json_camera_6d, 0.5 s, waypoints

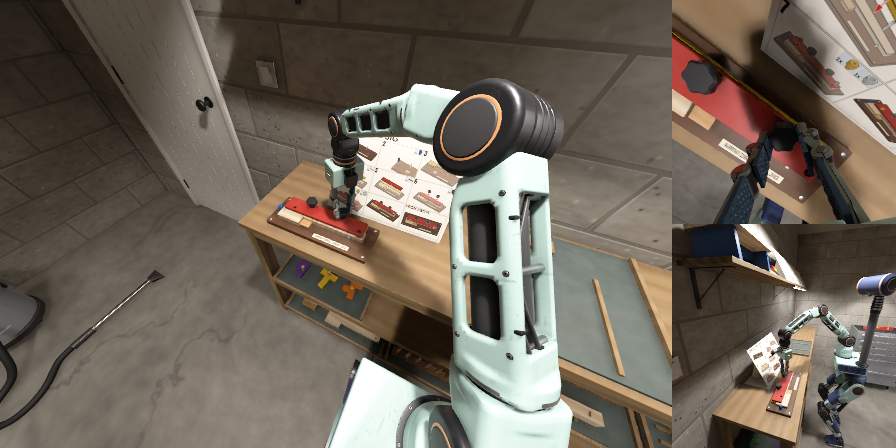R 23 -48 736, 0 67 74, 90 -32 29, 34. Base. Camera 608, 0 -66 -75
{"arm": {"position": [0.023, -0.048, 0.736], "rotation": [-0.433, -0.667, 0.606, 0.901, -0.322, 0.290], "gripper": 0.034}, "base": [0.000, 0.000, 0.000]}

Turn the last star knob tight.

{"arm": {"position": [0.021, -0.049, 0.737], "rotation": [0.661, -0.559, 0.501, 0.750, 0.493, -0.441], "gripper": 0.026}, "base": [0.000, 0.000, 0.000]}
